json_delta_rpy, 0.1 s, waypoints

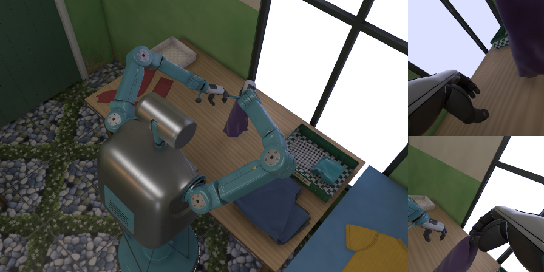R 548 -26 363, 14 37 -92, 92 29 26, 0, tips 14 43 122, 21 55 124, 5 53 123. L 624 158 102, 15 -9 -98, -85 50 -18, 40, tips 15 -19 124, 21 -74 126, 4 -74 125. Base. Camera -347 -609 1538, 43 38 -82, 69 -72 3

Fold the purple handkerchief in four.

{"right": {"position": {"x": 0.7, "y": -0.4, "z": -0.4}, "rotation": {"roll": -0.1, "pitch": 0.5, "yaw": 0.1}, "grip": 0.01, "thumb": {"thumb_x": 2.5, "thumb_y": 13.6, "thumb_z": -5.8}, "index": {"index_x": -1.3, "index_y": -10.8, "index_z": -4.3}, "middle": {"middle_x": 0.1, "middle_y": -2.7, "middle_z": -1.2}}, "left": {"position": {"x": -0.2, "y": 0.2, "z": 0.0}, "thumb": {"thumb_x": 0.1, "thumb_y": 0.3, "thumb_z": 0.0}, "index": {"index_x": 0.0, "index_y": -0.1, "index_z": 0.0}, "middle": {"middle_x": 0.1, "middle_y": 0.8, "middle_z": -0.1}}, "base": {"forward": 0.0, "left": -0.2, "turn_left": 0.0}}
